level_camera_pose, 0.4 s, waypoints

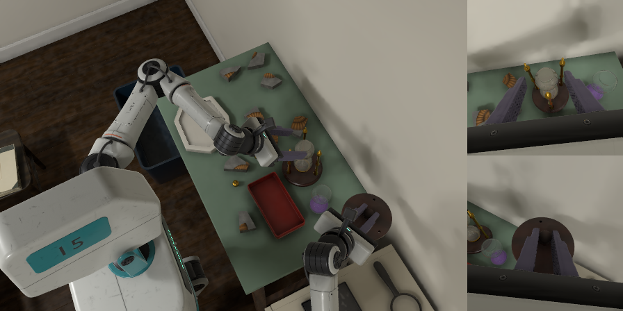R 238 1107 376, 53 63 57, 73 0 -68, 22. L 76 1170 608, 64 70 30, 42 0 -91, 70. Base. Camera 1370, -7 89 44, 100 8 0
R560777344553563557573500432022 L519792402564570530542500409070 B500500500

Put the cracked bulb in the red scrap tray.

R560777344553563557573500432000 L526810405
